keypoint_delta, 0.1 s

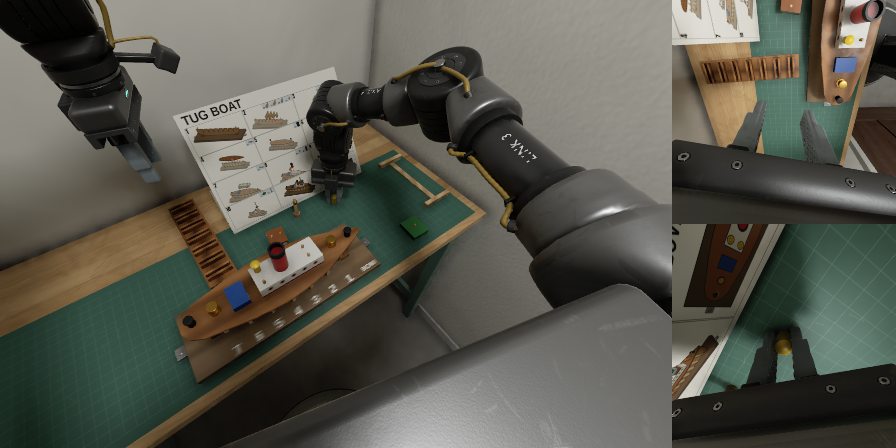R -6 586 546, 0 100 0, 99 0 -17, 17. L -283 282 334, 0 100 1, 34 1 -94, 40. Base. Camera 599, 0 79 61, 100 0 0

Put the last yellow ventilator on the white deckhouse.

R500478500516500498484500503 B500500500
